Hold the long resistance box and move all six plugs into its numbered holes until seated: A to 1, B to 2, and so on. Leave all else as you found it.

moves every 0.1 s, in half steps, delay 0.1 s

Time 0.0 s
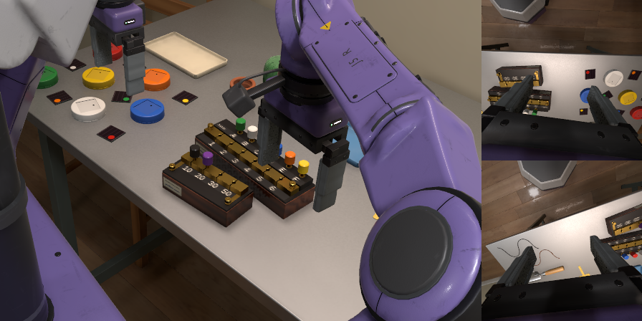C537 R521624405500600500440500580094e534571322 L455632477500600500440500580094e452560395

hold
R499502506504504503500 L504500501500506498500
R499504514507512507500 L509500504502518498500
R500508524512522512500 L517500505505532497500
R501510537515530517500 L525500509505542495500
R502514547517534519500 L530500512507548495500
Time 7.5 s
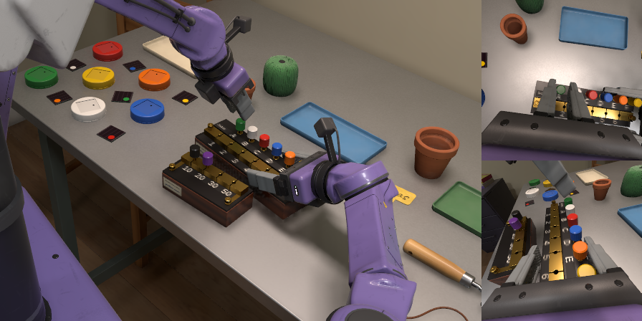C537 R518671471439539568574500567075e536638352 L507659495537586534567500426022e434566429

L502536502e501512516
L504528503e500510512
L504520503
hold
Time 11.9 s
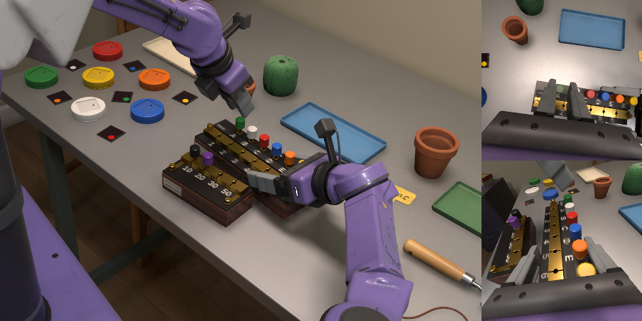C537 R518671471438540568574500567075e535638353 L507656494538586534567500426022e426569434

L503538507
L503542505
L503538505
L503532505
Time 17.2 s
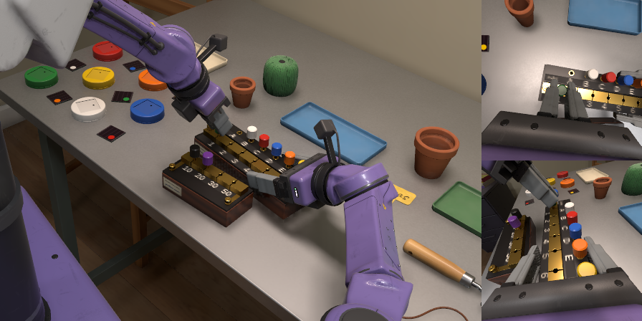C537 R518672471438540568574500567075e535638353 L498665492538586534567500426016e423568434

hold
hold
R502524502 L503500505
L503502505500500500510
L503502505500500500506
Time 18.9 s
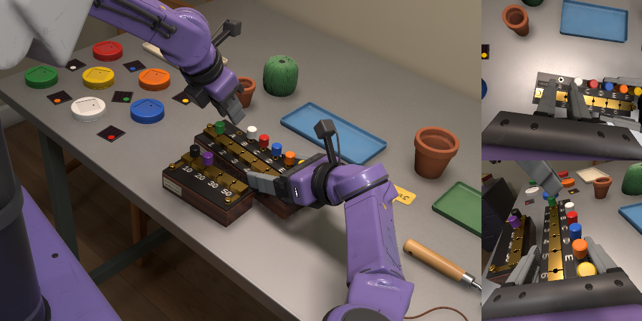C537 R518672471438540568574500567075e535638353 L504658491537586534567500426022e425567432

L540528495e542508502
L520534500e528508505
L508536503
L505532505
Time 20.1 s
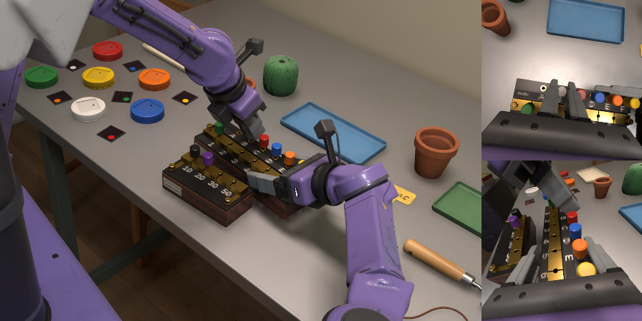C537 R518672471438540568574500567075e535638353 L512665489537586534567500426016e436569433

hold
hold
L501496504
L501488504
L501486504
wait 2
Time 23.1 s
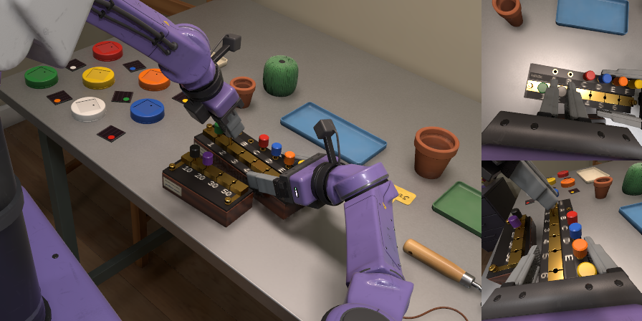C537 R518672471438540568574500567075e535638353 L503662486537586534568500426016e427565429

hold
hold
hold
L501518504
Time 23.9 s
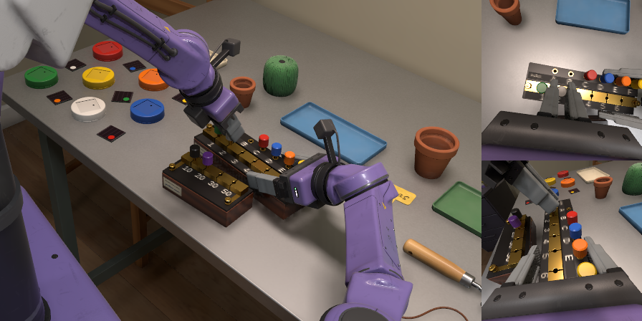C537 R518672470438540568574500567075e535638353 L503664486538586535568500426016e429565429

L501528504
L501512504
L501500504
L501496504
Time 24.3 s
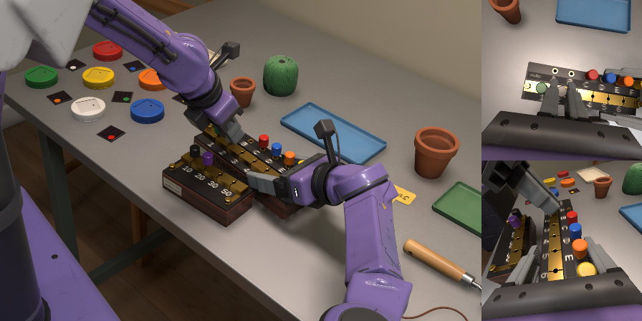C537 R518672470438540568574500567075e535638353 L503665486538586535568500426016e430565429

hold
hold
hold
hold
L501502504
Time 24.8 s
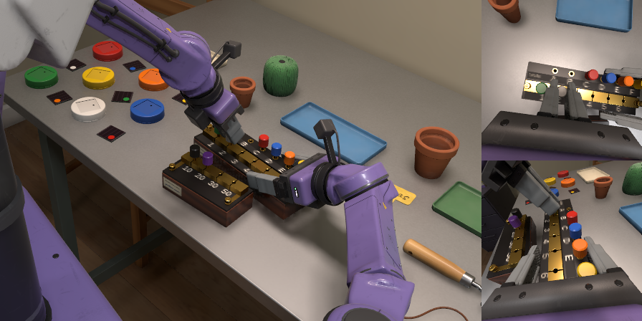C537 R518672470438540568574500568075e535638352 L503665486537586534568500426016e429566430

L501506504500500500510
L501506504500500500506
hold
hold
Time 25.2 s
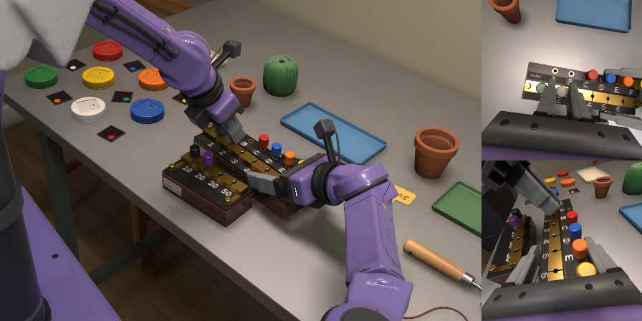C537 R518672470438540568574500567075e535638353 L503665486537586534568500426022e429566430

L501504504
L501492504
L503476505
L506466503
L514466503
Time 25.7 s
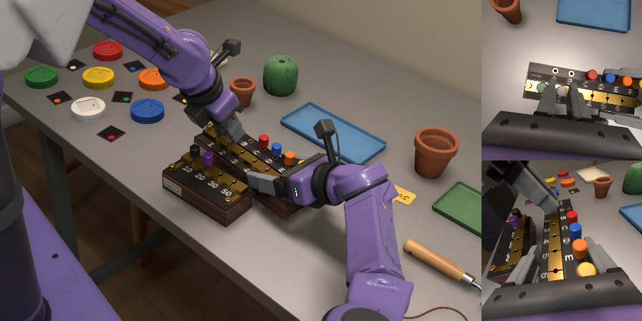C537 R518672470438540568574500567075e535638353 L503663486537586534568500426022e428565429

L533474498
L556486494
L571498491
L577506492
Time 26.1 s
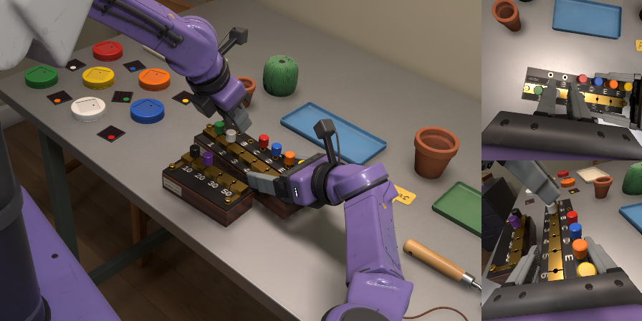C537 R518672471438540568574500567075e535638353 L506658485537586534568500426022e428565428

L560518493
L539528497
L520534502
L509536504
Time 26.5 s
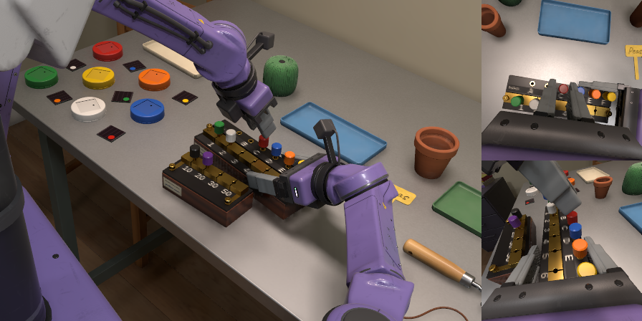C537 R518672471438540568574500567075e535638353 L517659483537586534568501426022e437566429

L505532505
L501528504
hold
L501512504
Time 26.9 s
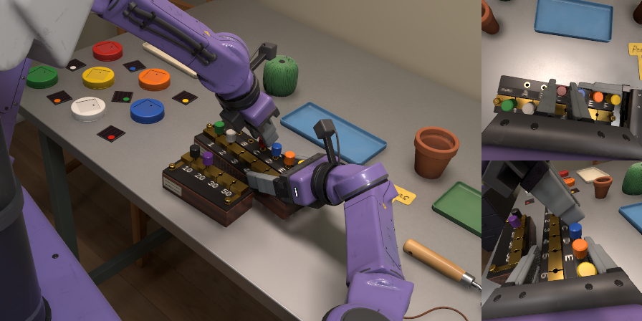C537 R518672471438540568574500567075e535638353 L518664483537586534568500426022e440567429

hold
L503506505498500500478
hold
hold
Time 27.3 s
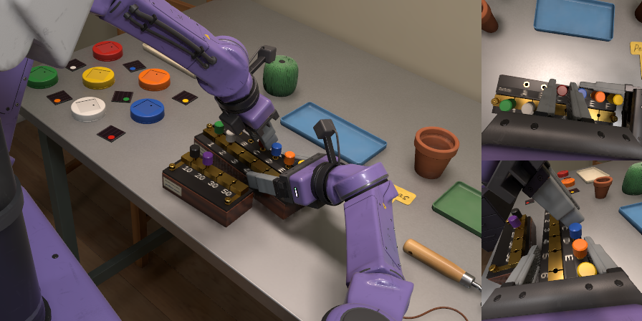C537 R518672471438540568574500567075e535638353 L517665483537586534568500426020e440568429

hold
hold
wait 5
L501498506
L501488506
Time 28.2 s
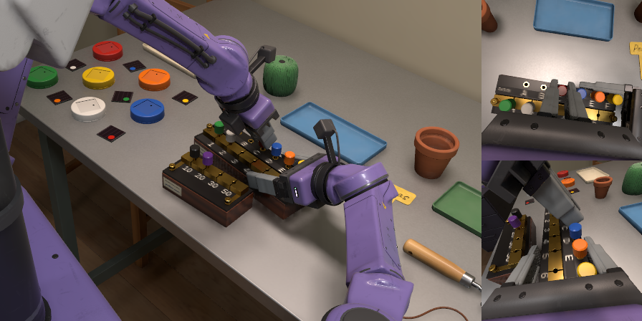C537 R518672471438540568574500567075e535638353 L517665483537586534568500426016e440568430

L501480506
L501472504
L501470504
L499474504
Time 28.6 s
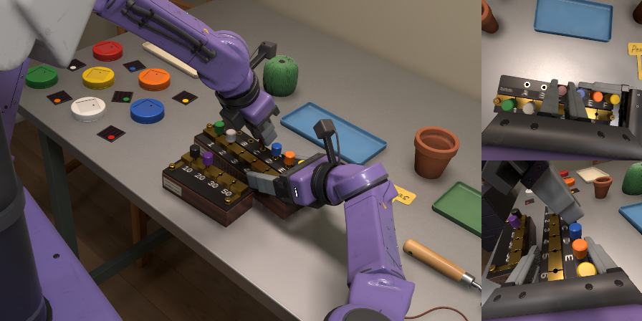C537 R518672471438540568574500567075e535638352 L517662483537587533568499426016e438568430

L482490497
L465500492e477482480
L452508487e474480475
L450514487e475482479
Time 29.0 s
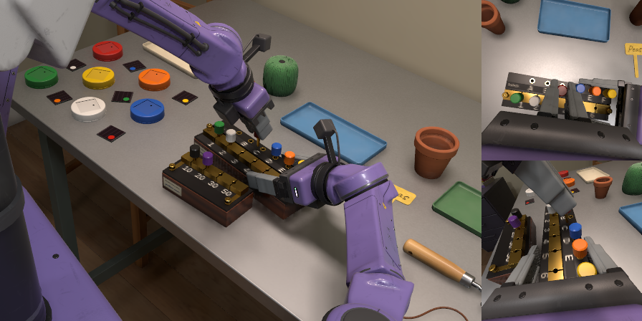C537 R518672471438540568574500567075e535638353 L514659482537586534568500426016e435565428

L467514492e482490487
Le489496494
L493508503
hold
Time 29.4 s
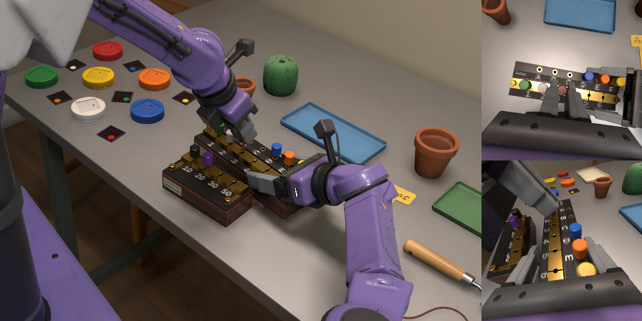C537 R518672471438540568574500567075e535638353 L508661480537586534568500426016e432563425

L501504504
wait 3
L503504505
hold
hold
L503508505
L504512503
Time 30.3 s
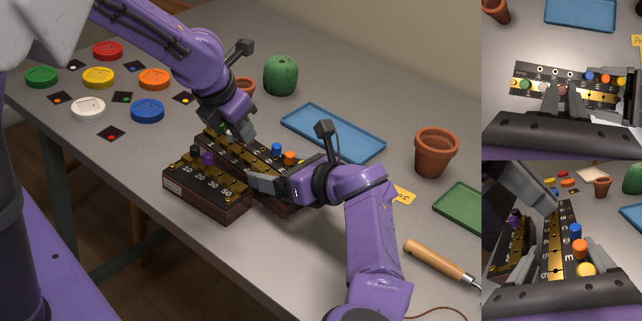C537 R518672471438540568574500567075e535638353 L508661480537586534568500426016e431563425

L504516503
L501518504
L501514504
hold
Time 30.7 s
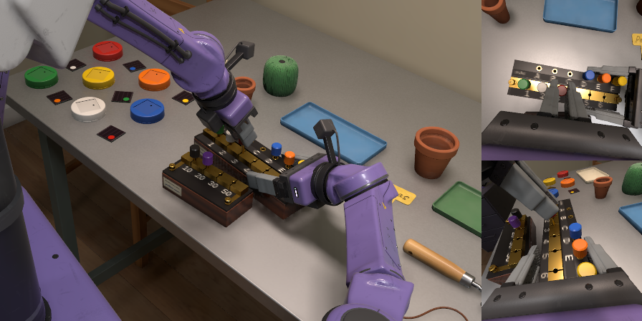C537 R518672471438540568574500567075e535638353 L508662480537586534568500426016e433564425

hold
L503518505
L503528505
L503536505
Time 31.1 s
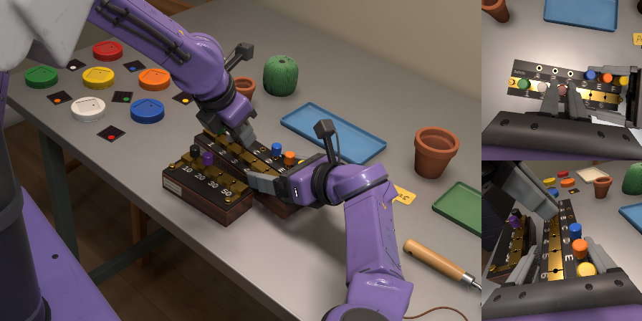C537 R518672471438540568574500567075e535638353 L508662480537586534568500426016e433564425

L503538505
hold
hold
L501512504
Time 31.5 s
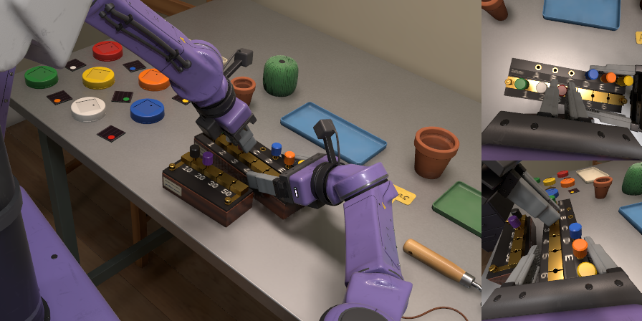C537 R518672471438540568574500567075e535638353 L508665480538586535568500426016e435564425

L501500504
L501498504
hold
L503496505
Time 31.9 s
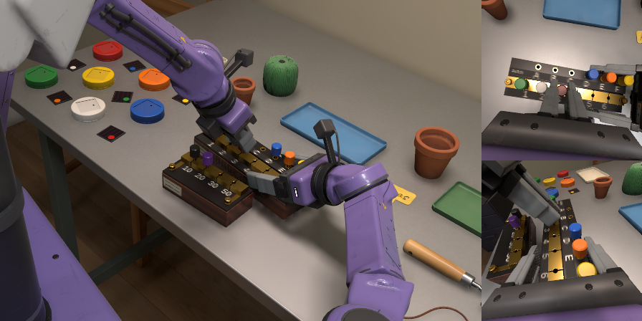C537 R518672471438540568574500567075e535638353 L508665480537586534568500426016e434564426

hold
R504524503
hold
R504518503 L503500505500500500510
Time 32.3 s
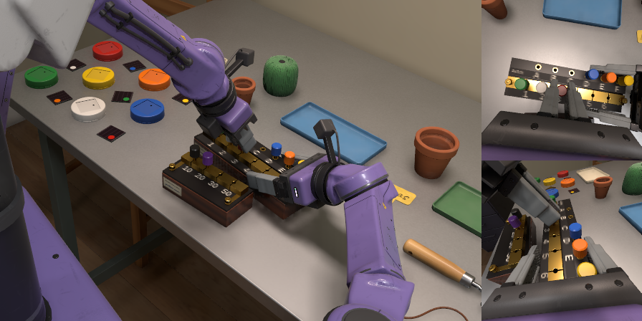C537 R518672471438540568574500567075e535638352 L508665480537587533568500426016e434564426

R502510502 L503504505502500500506
R502506502498500500510 L502506502
R502504502498500500509 L500510502500500500500
hold
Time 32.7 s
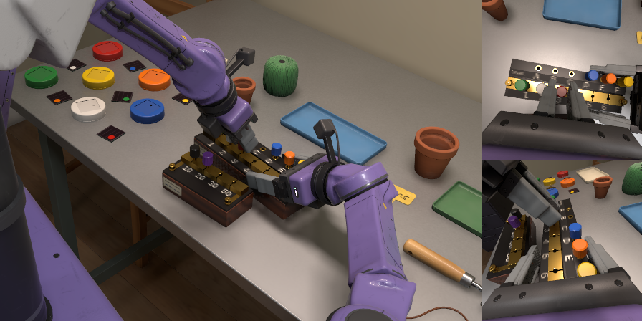C537 R519672471439540568574500567084e536638352 L509665480537586534568500426022e434564426

R500498502
R503498494 L498492498
R512498488 L500478498
R522500478 L502466498
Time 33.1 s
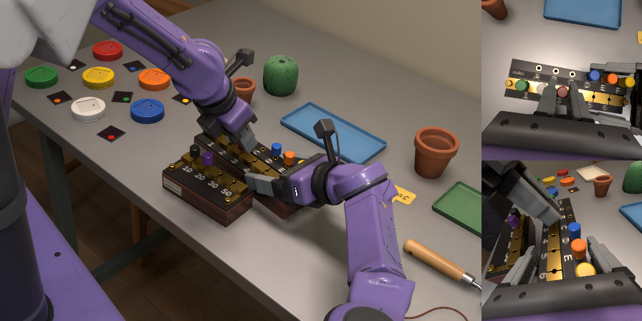C537 R519672471438541567574500567084e536638352 L508665480537586534568500426022e434564426

R533500465498500498500 L506460499
R538502456 L519466495
R541504453 L542474491
R537508456 L565486488
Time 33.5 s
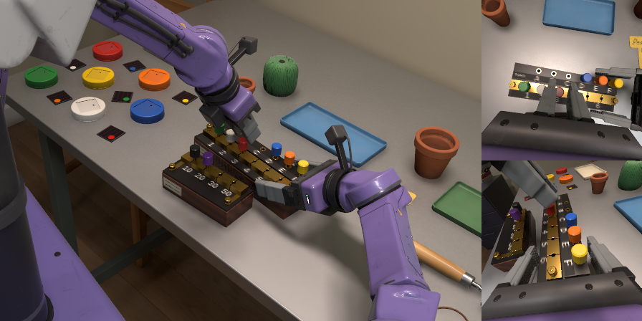C537 R524672465439542568574500567084e543638347 L510659480537586534568500426022e431563425

R530512467498498500500 L582494484
R520512477 L574498487
L548500491
hold
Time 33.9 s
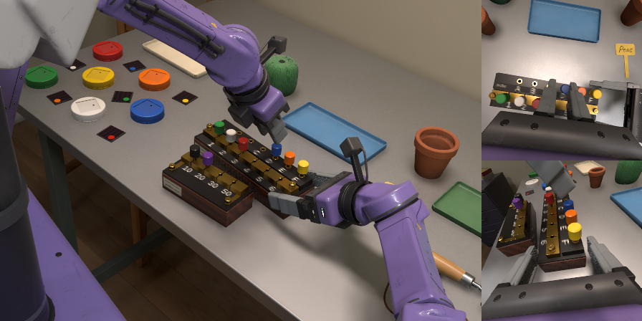C537 R529674460439542567574500567084e549638342 L522658478537587534568500426022e439565425

hold
R498500500500500500460
R500500500500500500460
R500502500500500500460
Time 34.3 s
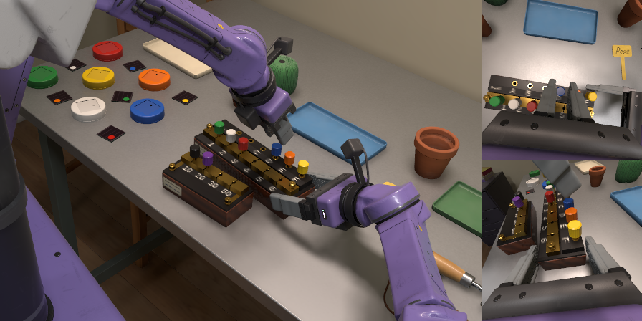C537 R528674460439542567574500568074e549638341 L523658477537587534568500426022e441565424

R500500500500500500490
R500502500500500500490
R500506500500500500490
R500510500
R500512500
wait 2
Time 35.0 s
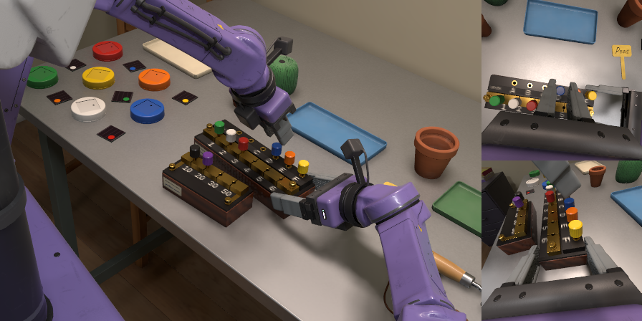C537 R528674460439542567574500568075e549638341 L523658477537586534568500426022e441565425

hold
hold
L500500500
L498498500
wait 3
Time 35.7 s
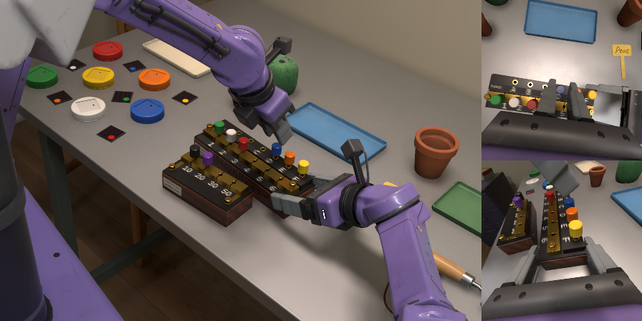C537 R528674460439542567574500568075e549638341 L523657477537586534568500426022e441565424

L502512500
L504524501
L502534502
L502538502
L502534502
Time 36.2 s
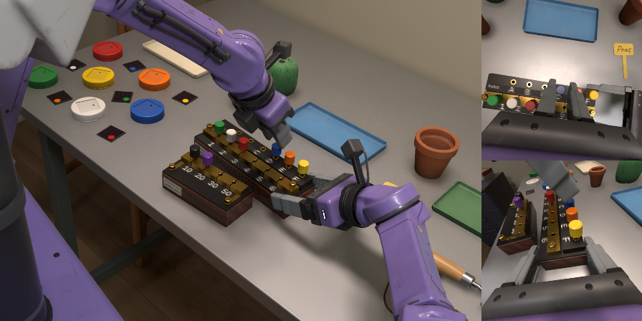C537 R528674460439542567574500568075e549638341 L523659477537586534568500426022e442566425

L502526500
L502516500
hold
L502504502
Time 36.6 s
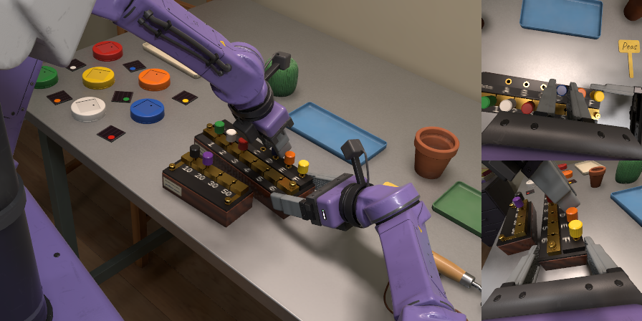C537 R528674460439542567574500568075e549639341 L523665477537587534568500426022e445567425

L502502502500500500478
hold
hold
hold
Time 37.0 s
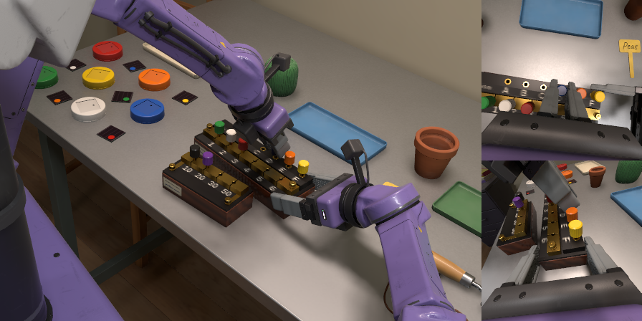C537 R528674460439542567574500568075e549639341 L523665477537586534568500426016e445567425

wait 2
L502492502
L502484502
L502476502
L502468500
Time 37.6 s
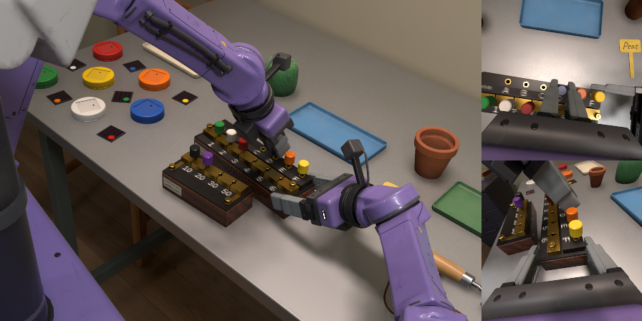C537 R528674460439542567574500568075e549639341 L523665477536587533568500426016e445567425

L500466500
L496474499
L479490492
L462498487
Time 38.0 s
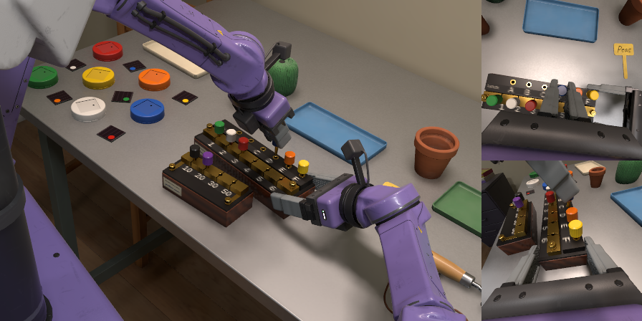C537 R528674460438542567574500568075e549639341 L523659477537586534568500426016e442565425

L450506483
L450510485
L465510490
L481508494
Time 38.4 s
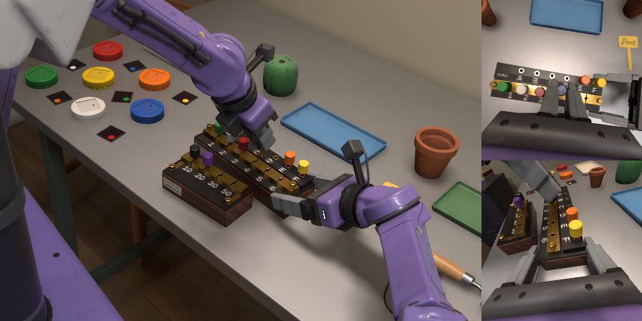C537 R528674460438541567574500568075e549639341 L516660475537586534568500426016e437563422

hold
hold
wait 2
L502506500
L502510500
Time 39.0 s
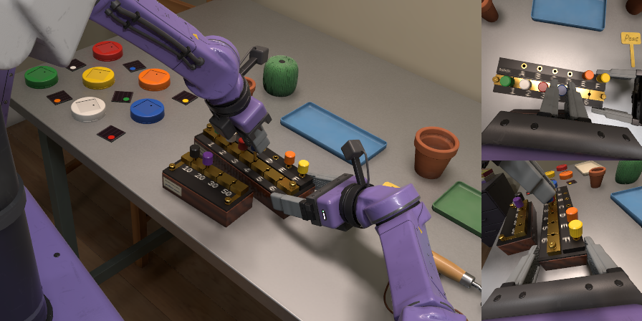C537 R528674460438541567574500568075e549639341 L514661474537586534568500426016e436562422

L502514502
L500516502
hold
hold
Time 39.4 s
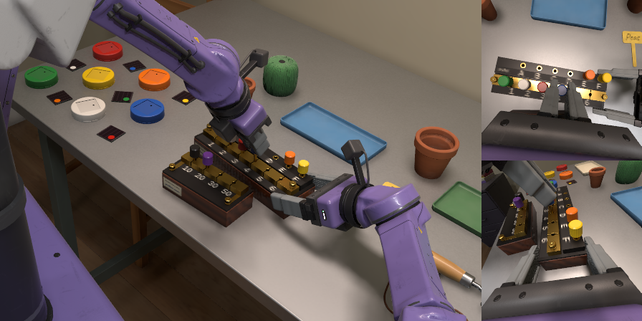C537 R528674460438541567574500568075e549639341 L514662474537586534568500426016e437563422

hold
hold
L502516500
L502526500
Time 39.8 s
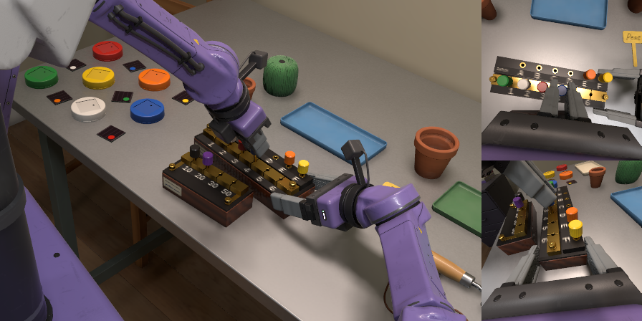C537 R528674460438541567574500568075e549639341 L514663474537586534568500426016e437563422

L502534500
L502534502
L500532502
L500524502
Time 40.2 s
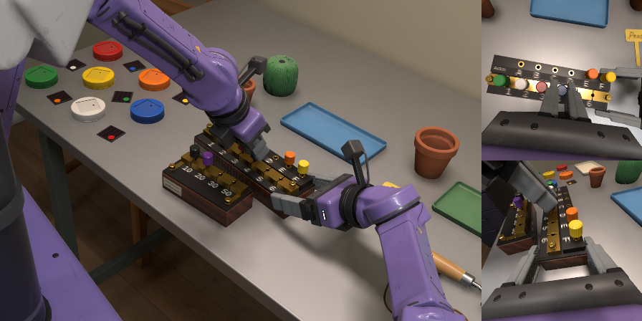C537 R528674460438541567574500568075e548639342 L514665474538586535568500426016e439563421

L500510502
L500498502
L500496502
hold
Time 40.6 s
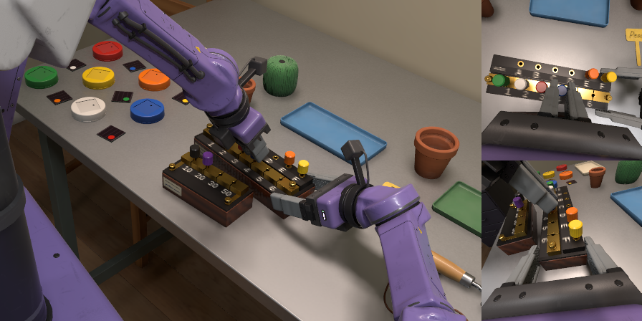C537 R528674460439541567574500567075e549639341 L514665474537586534568500426016e439563422

hold
L502496500
hold
hold
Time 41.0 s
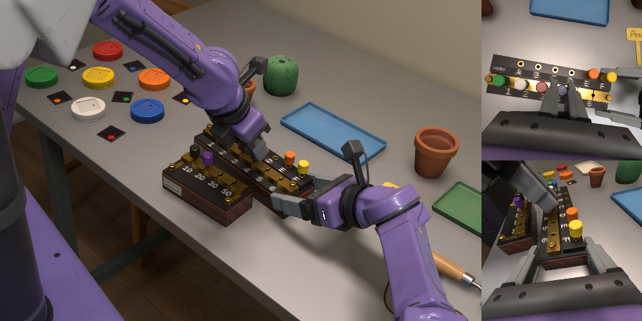C537 R528674460438541567574500568075e549639341 L514665474537587534568500426016e439563422

L502498500
L502502500500500500510
L502502502500500500506
hold
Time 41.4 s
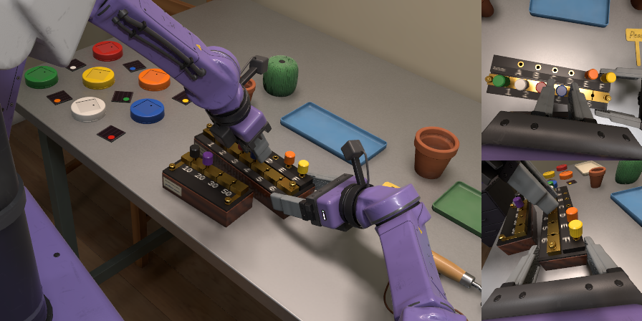C537 R528674460438541567574500568075e549639341 L514665474537586534568500426026e439563422

L500506502
L500502502
L500488500
L500472500
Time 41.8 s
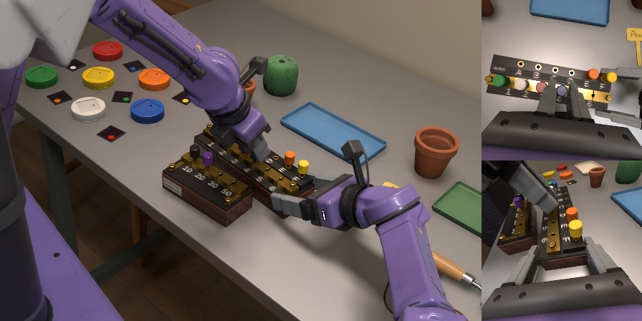C537 R528674460438541567574500568075e549639341 L514665474537587534568500426022e439563422

L504462501
L512462500e487492492
L533472496
L554482492
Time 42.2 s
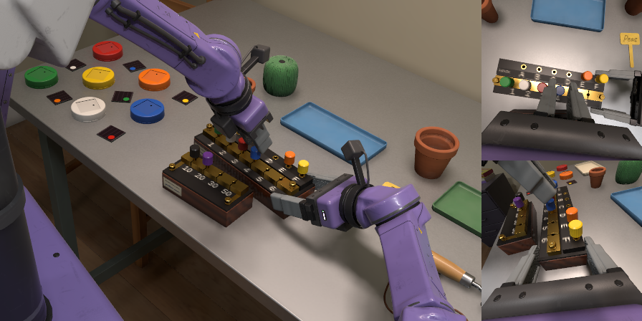C537 R528674460438541567574500568075e549639341 L515659474537586534568500426022e436562422

L571494489
L575504487
L561516491
L540526495
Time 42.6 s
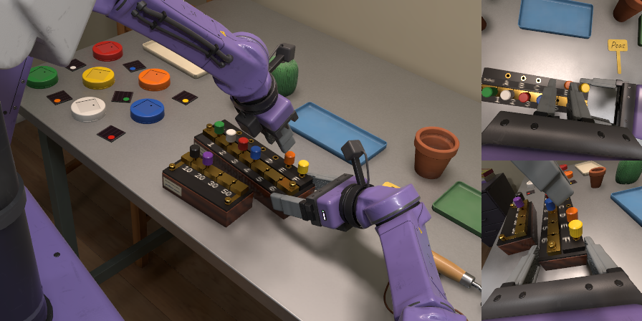C537 R528674460438541567574500568075e549639341 L524658472537587534568500426022e442563421

L518530499
L508532501
L502530502
L502524500
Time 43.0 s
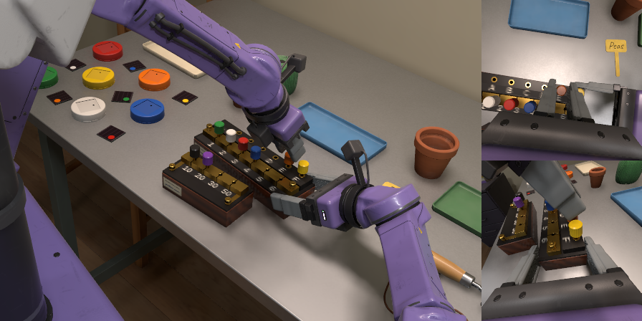C537 R528674460438541567574500568075e549639341 L528662471537587534568500426022e448566421

L502516500
hold
hold
L502502502500500500478
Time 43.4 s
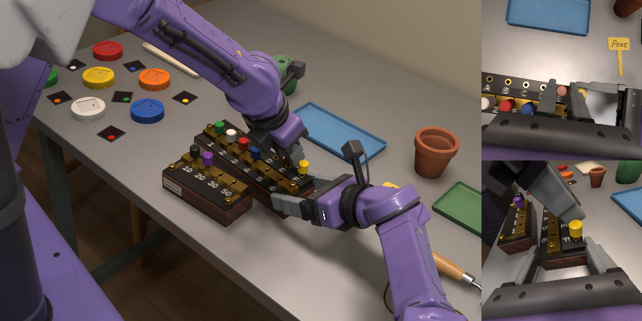C537 R528674460438541567574500568075e549639341 L529665471537587534568500426022e449566421

hold
hold
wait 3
L502492502
L502484502
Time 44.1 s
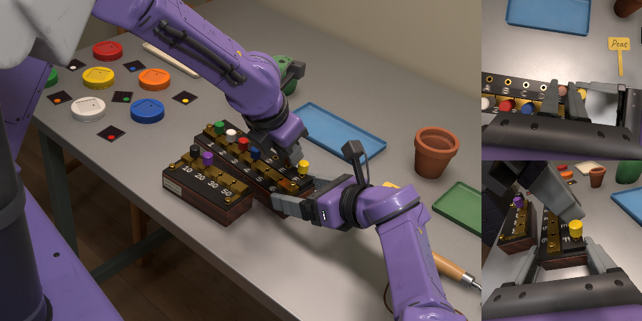C537 R528674460438541567574500568075e549639341 L528665471537587534568500426016e450566421

L502476502
L500468502
L500466500
L496472499
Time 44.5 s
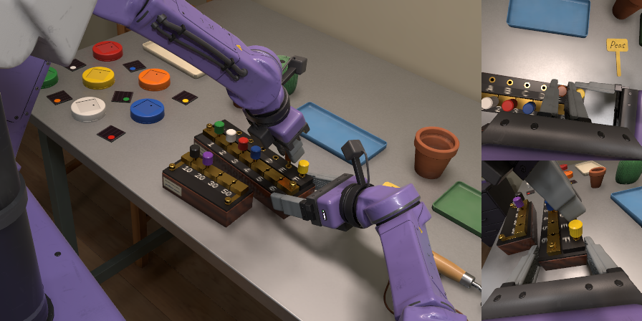C537 R529674460438541567573500568075e549639341 L529662471537587534568500426016e448566422

L479490492
L461498489
L450506485
L448510484
